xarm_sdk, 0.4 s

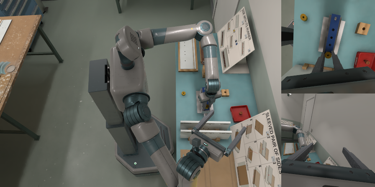R 446 -365 1416, 73 67 -12, 68 -71 18, 128. L 499 -48 928, 0 0 -100, 98 19 0, 29. Base. Camera 172 -716 2300, -6 52 -85, 99 -8 -12
right.set_servo_cartesian([445.8, -365.3, 1416.3, 123.8, -77.8, 99.2])
right.set_gripper_position(850)
left.set_servo_cartesian([499.4, -48.0, 927.8, -179.8, 0.1, 101.1])
left.set_gripper_position(191)
base.move(0.0, 0.0, 0.0)

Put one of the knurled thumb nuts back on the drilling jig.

right.set_servo_cartesian([445.9, -365.2, 1416.4, 123.6, -77.8, 99.3])
left.set_servo_cartesian([499.4, -48.1, 927.8, -179.8, -0.1, 142.7])
left.set_gripper_position(293)
